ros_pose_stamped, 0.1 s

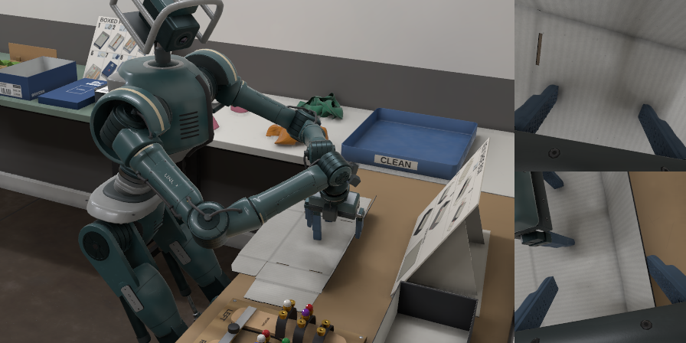R 511 -55 83, -5 41 -91, 100 1 -5, 110. L 455 64 14, 9 0 -100, 0 -100 0, 99. Base. Camera 841 -1482 853, -32 86 -40, 93 36 2
right_pose: {position: {x: 0.5114, y: -0.0554, z: 0.0825}, orientation: {x: -0.691, y: -0.691, z: -0.130, w: 0.167}}
right_gripper: {position: 0.1100}
left_pose: {position: {x: 0.4546, y: 0.0636, z: 0.0143}, orientation: {x: 0.999, y: 0.001, z: 0.045, w: 0.000}}
left_gripper: {position: 0.0994}
base: {forward: 0.0000, left: 0.0000, turn_left: 0.000}

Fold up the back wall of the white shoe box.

right_pose: {position: {x: 0.4817, y: -0.0540, z: 0.0815}, orientation: {x: -0.689, y: -0.693, z: -0.123, w: 0.175}}
left_pose: {position: {x: 0.4571, y: 0.0643, z: -0.0025}, orientation: {x: 0.999, y: 0.004, z: 0.048, w: 0.000}}
left_gripper: {position: 0.0997}
